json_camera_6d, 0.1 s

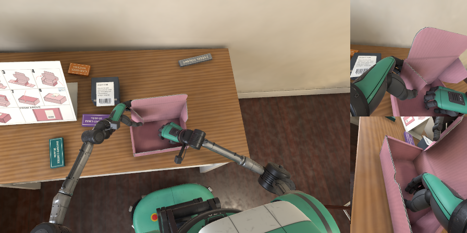R -37 104 1116, -13 31 94, -84 -54 7, 23, tips 15 28 125, 21 65 125, 4 66 125, -13 66 122, -28 69 109. L -147 -7 998, 70 13 70, 11 95 -29, 52, tips 14 -9 124, 21 -76 126, 4 -76 125, -12 -76 122, -28 -78 110. Base. Camera 1105, 13 -32 -94
{"right": {"position": [-0.037, 0.104, 1.116], "rotation": [-0.526, 0.783, -0.331, -0.841, -0.537, 0.065], "gripper": 0.023, "thumb": [0.015, 0.028, 0.125], "index": [0.021, 0.065, 0.125], "middle": [0.004, 0.066, 0.125], "ring": [-0.013, 0.066, 0.122], "little": [-0.028, 0.069, 0.109]}, "left": {"position": [-0.147, -0.007, 0.998], "rotation": [0.706, -0.282, -0.650, 0.113, 0.951, -0.289], "gripper": 0.052, "thumb": [0.014, -0.009, 0.124], "index": [0.021, -0.076, 0.126], "middle": [0.004, -0.076, 0.125], "ring": [-0.012, -0.076, 0.122], "little": [-0.028, -0.078, 0.110]}, "base": [0.000, 0.000, 0.000]}

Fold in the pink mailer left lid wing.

{"right": {"position": [-0.037, 0.111, 1.132], "rotation": [-0.528, 0.782, -0.332, -0.839, -0.540, 0.063], "gripper": 0.024, "thumb": [0.018, 0.027, 0.125], "index": [0.021, 0.066, 0.126], "middle": [0.004, 0.065, 0.126], "ring": [-0.013, 0.067, 0.122], "little": [-0.028, 0.069, 0.109]}, "left": {"position": [-0.144, -0.012, 1.000], "rotation": [0.705, -0.285, -0.649, 0.117, 0.950, -0.290], "gripper": 0.042, "thumb": [0.015, -0.019, 0.124], "index": [0.021, -0.073, 0.126], "middle": [0.004, -0.074, 0.125], "ring": [-0.012, -0.071, 0.122], "little": [-0.028, -0.073, 0.110]}, "base": [0.000, 0.000, 0.000]}
